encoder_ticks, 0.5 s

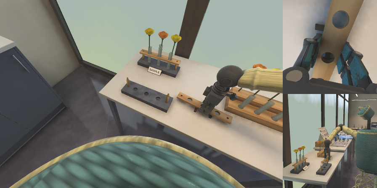R joints 114 44 57 126 94 67 -3, 585 -143 31, 0 0 -100, -98 19 0, 43. Torso joints 519. Camera 120 30 600, 57 25 -79, 41 -91 0
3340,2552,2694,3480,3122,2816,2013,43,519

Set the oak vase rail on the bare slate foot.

3383,2484,2762,3446,3221,2857,2016,33,519
